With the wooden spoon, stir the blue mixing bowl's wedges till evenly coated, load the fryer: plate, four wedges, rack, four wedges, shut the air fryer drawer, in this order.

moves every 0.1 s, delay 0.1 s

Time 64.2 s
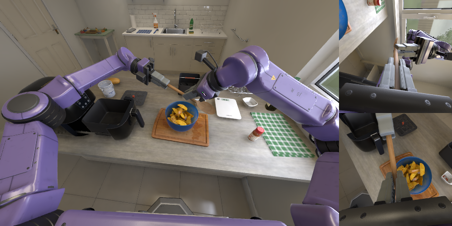C548 R518571340449575543552486584040e615565283 L500566351584529454518405473011e411555304 E502548

L500499499
hold
hold
R504495496
R510485491
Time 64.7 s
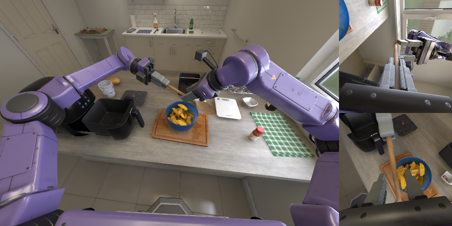C548 R518571341449575543552486584040e615564282 L500566351584529454518405473011e411555304 E502548

R517480488499502501494
R522481489498507501500
R521493494497513502500 L501500501502499503500
R517506502497518503500 L502501503506498508500
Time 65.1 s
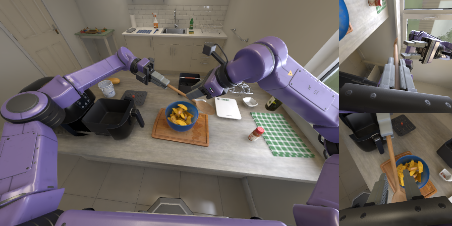C548 R524565337451575545556488582034e618562278 L500566351584529454518405473011e411555304 E502548

R512517509496520504500 L502502506510497513500
R510523513496521504500 L503502507512496516500
R510525513496521504500 L503502507512496516500
R510525512496521504500 L503502507512495516500
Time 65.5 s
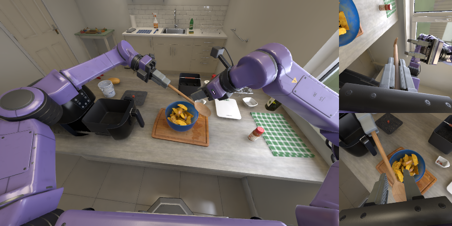C548 R529572340460575553577495564034e620564276 L501567353578550463536415462011e413548303 E502548

R510525512496521504500 L502502507512495517500
R509524512496522504500 L502501507513496517500
R509525512496522504500 L502501508513496517500
R509525512496521504500e496508506 L502501508513496517500
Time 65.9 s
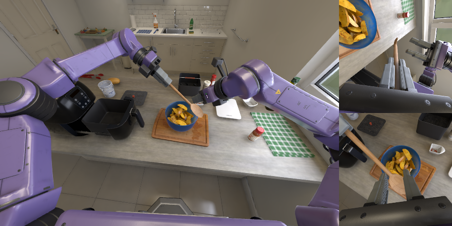C548 R533581345472576559591502541034e620566277 L502567356568570476554431452011e417541301 E502548

R510525512496521504500e495510507 L501501508512495517500
R510525512496521504500e495508507 L501500508512496517500
R510525511496521504500 L501500508512496516500
R509524511496521504500 L501500508513496516500
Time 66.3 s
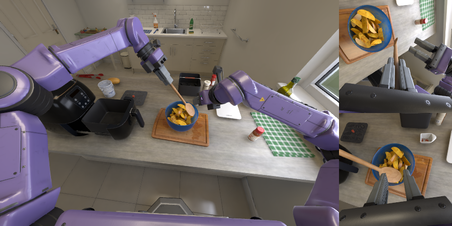C548 R536590349483578561598509516034e618569279 L502568359552585491569452446011e422533298 E502548

R510525511496522504500 L501500507513496517500
R509525511496522504500 L501499508513495517500
R510525511495521503500 L501499508512496516500
R510525510496521503500 L501499507511496515500
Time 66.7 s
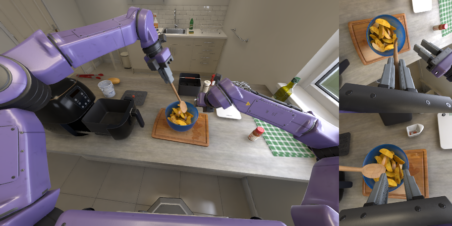C548 R539598353494580560599514492034e615570282 L503568361536593506579473445011e429527295 E502548

R509524510496520504500 L500499505508497511500
R508523509496519504500
R506517507497515503500 L499499501502499502500
R503510504
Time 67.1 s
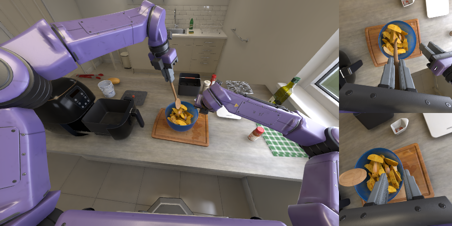C548 R542607356504583555593517467034e612572285 L503567363524596516583488446011e432524293 E502548

hold
R500500500500501500500
hold
hold
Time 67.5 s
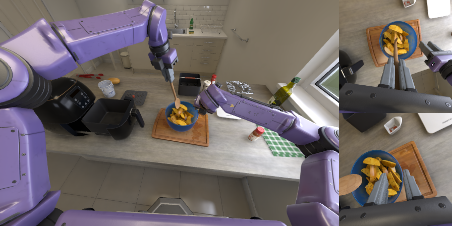C548 R543608357506584555591518462034e612573286 L503567363524596516583488446011e432524293 E502548

L500500500
R500501500
R500510499
R501521499
R501532499
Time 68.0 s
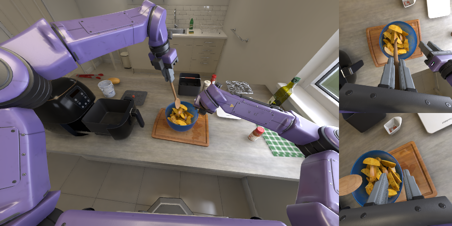C548 R543610357507584555591518462034e612574286 L503567363524596516583488446011e432524293 E502548

R501537500
R501535501e500520498
R501528503e499516499 L500500501500500501500
R501522506 L499504504503500506500
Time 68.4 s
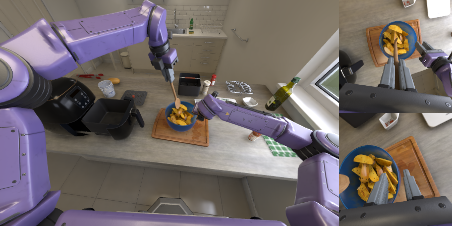C548 R544622357507584554591517462034e612580285 L503567363524596516583488446011e432524293 E502548

R501518509 L499508508505499511500
R501517510 L499513510507498514500
R502515509500500500492 L499518511507498514500
R502511506 L499522508506498511500
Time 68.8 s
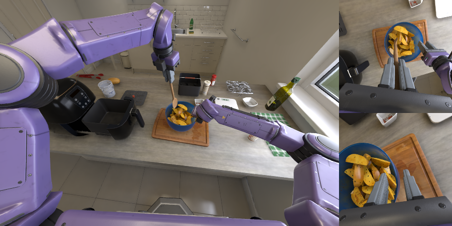C548 R544629360507584555591517462034e611583286 L502571366511597522585502447011e439524293 E502548

R500505503500500500492 L499525505504499507500
R499501501500500500492 L499525502e502502502
R499499500500500500492 L499526500
R499499499500500500492 L499524500
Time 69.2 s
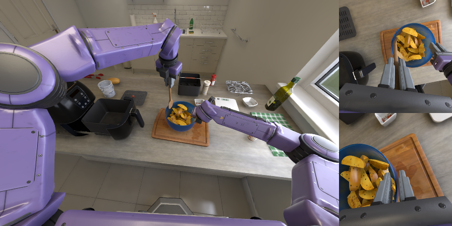C548 R544631362507584554591517462013e611583286 L502580368503596527585512448011e441525294 E502548

R500500499500500500494 L500522499
R500500500 L500515500
R500500500500500500497
hold
